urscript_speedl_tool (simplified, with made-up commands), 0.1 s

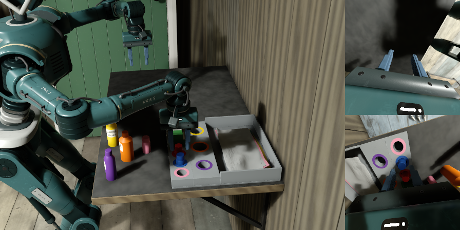R 1 689 1009, 0 100 0, -100 0 -6, 37. L -151 603 1475, 0 100 0, -99 0 -15, 49. Base. Camera 1608, -2 50 87, 100 3 0

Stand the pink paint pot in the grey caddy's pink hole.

right: speedl(in_tool([-0.076, 0.067, -0.065, 0.01, -0.01, 0.09]), a=5)
right: rq_move(169)
left: speedl(in_tool([0.000, 0.000, 0.000, 0.00, 0.00, 0.00]), a=5)
left: rq_move(142)
set_base([0.000, 0.000, 0.00])
